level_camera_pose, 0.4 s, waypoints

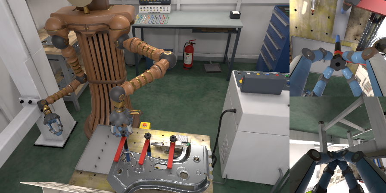R -767 1240 1143, 51 58 -64, 74 -67 -2, 6, tips 0 -14 178, 11 -2 179, 1 11 179, -10 -1 179. L -176 919 838, -1 100 0, 71 1 -70, 38, tips 0 29 178, 29 -1 178, 0 -29 178, -30 -1 178. Base. Camera 1233, -3 62 79, 100 5 0
R308810536551558436574433498006t500500500i500500500m500500500r500500500 L456730460499600500571501430038t500500500i500500500m500500500r500500500 B500500500

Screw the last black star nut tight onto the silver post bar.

R308810536551557436574433498000t500502499i495499498m500497498r504501498 L456729460499600500600501497037t500499500i499500500m500501500r501500500
